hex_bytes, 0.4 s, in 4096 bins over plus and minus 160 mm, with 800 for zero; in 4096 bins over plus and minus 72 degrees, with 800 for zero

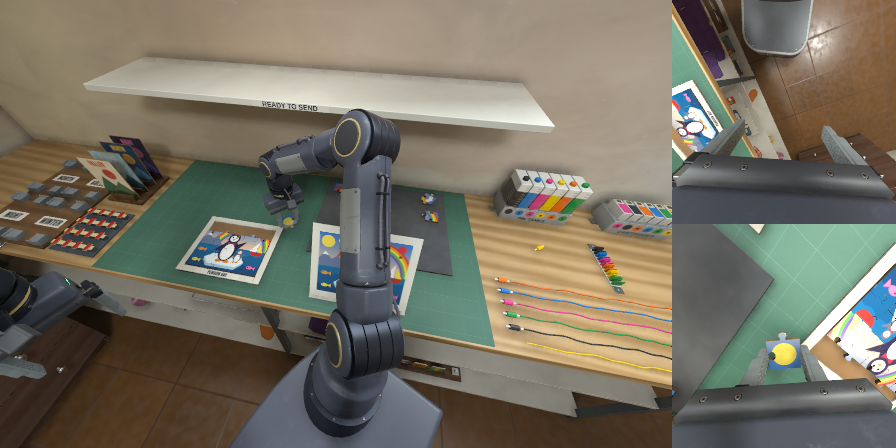R -157 611 551, 0 100 -1, -84 0 -54, 44. L -425 434 129, 0 100 0, -60 0 -80, 110. Base. Head -53 49. Camera 674, 0 75 66, 100 0 0

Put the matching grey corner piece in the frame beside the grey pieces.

4D0CB78108097FDA28AF4800800800800800800000800800800800800
